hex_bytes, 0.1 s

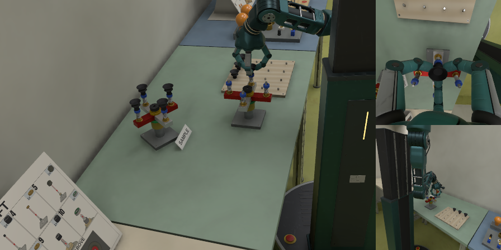R 126 721 1256, 0 100 0, 71 0 -71, 23, tips 0 -21 136, 17 10 137, -16 9 136. Base. Camera 877, -7 59 81, 99 12 0

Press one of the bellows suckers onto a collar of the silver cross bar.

8008008008027FD81ED43800800800800800800800800800800800800
